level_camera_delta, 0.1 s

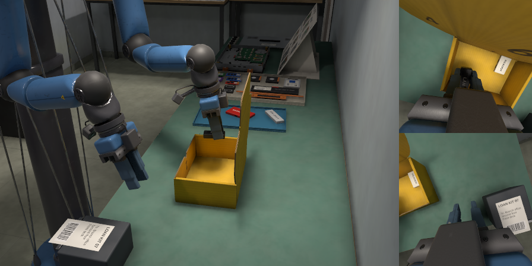R -150 514 744, 35 92 -16, -40 0 -92, 27. L 43 540 1014, 21 98 -1, -9 1 -100, 25. Base. Camera 657, -1 47 88, 100 2 0

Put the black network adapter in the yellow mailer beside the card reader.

L487501448499506500490 B500500500
